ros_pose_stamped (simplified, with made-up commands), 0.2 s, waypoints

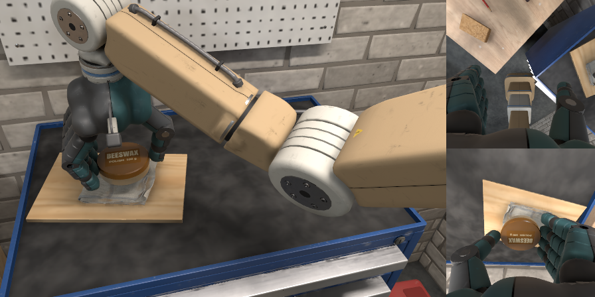R 625 -362 1041, 12 -15 -98, 71 70 -2, 86, tips 0 -59 180, 43 53 184, 14 53 184, -14 53 184, -43 53 184. L 652 -20 1135, 0 0 -100, 0 -100 0, 156, tips 0 97 180, 43 -93 183, 14 -93 183, -14 -93 183, -43 -93 183. Camera 230 3 1456, 38 -70 -61, -86 -50 4
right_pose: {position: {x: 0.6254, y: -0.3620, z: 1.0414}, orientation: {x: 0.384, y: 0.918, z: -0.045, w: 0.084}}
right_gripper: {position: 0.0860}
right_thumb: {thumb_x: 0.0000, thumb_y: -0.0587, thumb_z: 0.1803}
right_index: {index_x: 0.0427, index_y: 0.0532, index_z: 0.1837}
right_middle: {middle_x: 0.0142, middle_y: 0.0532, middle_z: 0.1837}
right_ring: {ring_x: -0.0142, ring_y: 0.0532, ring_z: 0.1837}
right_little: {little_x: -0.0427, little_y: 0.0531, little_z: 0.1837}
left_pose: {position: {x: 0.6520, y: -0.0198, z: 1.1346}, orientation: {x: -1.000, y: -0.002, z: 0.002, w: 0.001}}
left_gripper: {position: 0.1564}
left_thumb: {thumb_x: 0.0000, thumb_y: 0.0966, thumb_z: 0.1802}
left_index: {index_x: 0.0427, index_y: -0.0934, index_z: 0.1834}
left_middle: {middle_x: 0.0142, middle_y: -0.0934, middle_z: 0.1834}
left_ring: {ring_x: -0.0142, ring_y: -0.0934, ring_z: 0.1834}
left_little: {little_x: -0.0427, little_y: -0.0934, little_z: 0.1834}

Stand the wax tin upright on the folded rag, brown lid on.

right_pose: {position: {x: 0.6266, y: -0.3574, z: 1.0296}, orientation: {x: 0.383, y: 0.919, z: -0.043, w: 0.083}}
right_gripper: {position: 0.0710}
right_thumb: {thumb_x: 0.0000, thumb_y: -0.0457, thumb_z: 0.1795}
right_index: {index_x: 0.0427, index_y: 0.0470, index_z: 0.1836}
right_middle: {middle_x: 0.0142, middle_y: 0.0470, middle_z: 0.1836}
right_ring: {ring_x: -0.0142, ring_y: 0.0471, ring_z: 0.1836}
right_little: {little_x: -0.0427, little_y: 0.0470, little_z: 0.1836}
left_pose: {position: {x: 0.6519, y: -0.0206, z: 1.1346}, orientation: {x: -1.000, y: -0.002, z: 0.001, w: 0.001}}
